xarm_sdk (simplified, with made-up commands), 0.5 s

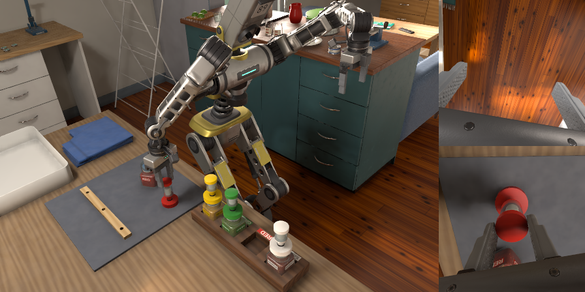R 188 -480 112, 0 0 -100, 23 -97 0, 39. L 475 141 332, 0 0 -100, 0 100 0, 110. Base. Camera 1089 -933 894, -66 51 -56, 65 76 -8
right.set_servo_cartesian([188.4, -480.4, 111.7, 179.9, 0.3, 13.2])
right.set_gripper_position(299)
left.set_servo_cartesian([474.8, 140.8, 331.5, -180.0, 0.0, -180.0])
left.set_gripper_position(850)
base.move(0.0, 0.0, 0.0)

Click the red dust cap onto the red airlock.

right.set_servo_cartesian([188.5, -480.6, 94.7, 179.9, 0.2, 13.2])
right.set_gripper_position(231)
left.set_servo_cartesian([474.8, 140.9, 331.5, -180.0, 0.0, -180.0])
base.move(-0.2, 0.0, 0.0)
